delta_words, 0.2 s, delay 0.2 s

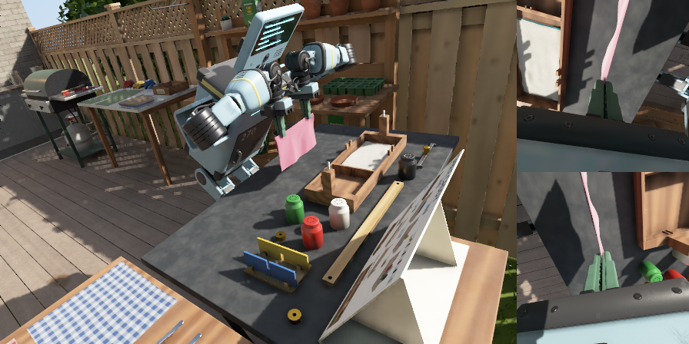R 11 423 1067, 7 100 -6, 79 -10 -61, 2. L 121 421 1202, 7 100 -4, -79 8 61, 2. Base. Camera 1425, -8 47 88, 99 17 0

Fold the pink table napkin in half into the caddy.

R right 19 up 2 away 5 tipaway 0 close 2 L right 18 up 1 away 5 tipaway 0 close 2
